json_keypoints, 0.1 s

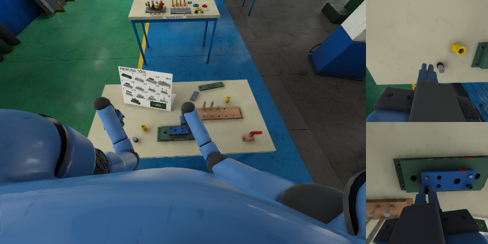R 477 46 93, 0 0 -100, -36 93 0, 11. L 395 479 145, 0 0 -100, -2 -100 0, 5. Base. Camera 94 11 875, 46 8 -88, 16 -99 0
{"right": {"points": [477.1, 45.7, 213.4, 482.6, 31.0, 93.4, 471.3, 60.4, 93.4]}, "left": {"points": [395.3, 479.2, 264.9, 394.8, 466.8, 144.9, 395.2, 491.8, 144.9]}, "base": [0.0, 0.0, 0.000]}

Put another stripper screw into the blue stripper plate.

{"right": {"points": [476.1, 45.5, 201.0, 480.8, 33.6, 81.0, 471.6, 57.6, 81.1]}, "left": {"points": [395.3, 479.3, 265.1, 394.8, 465.6, 145.1, 395.3, 493.1, 145.1]}, "base": [0.1, -0.2, 0.000]}
